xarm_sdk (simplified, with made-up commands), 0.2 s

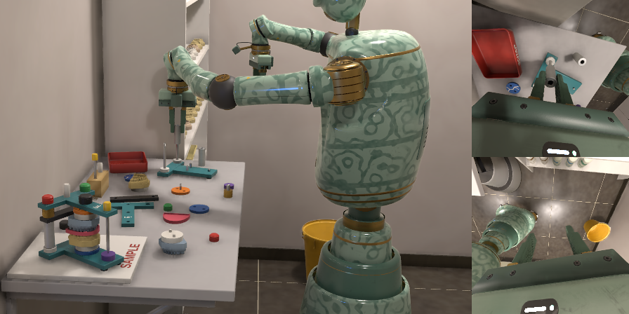R 413 -355 1047, 0 1 -100, 48 -88 -1, 60. L 584 37 974, 0 0 -100, -98 -19 0, 20. Base. Camera -66 2020 1486, 22 -94 -28, -97 -24 3
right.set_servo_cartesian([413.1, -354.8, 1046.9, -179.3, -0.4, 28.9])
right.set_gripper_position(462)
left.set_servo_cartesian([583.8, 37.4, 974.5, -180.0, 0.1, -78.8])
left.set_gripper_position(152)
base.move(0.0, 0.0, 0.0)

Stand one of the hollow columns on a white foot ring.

right.set_servo_cartesian([413.1, -354.7, 1047.0, -179.3, -0.4, 28.9])
left.set_servo_cartesian([583.6, 38.4, 946.2, -179.9, 0.1, -78.8])
left.set_gripper_position(3)
base.move(0.0, 0.1, 0.0)
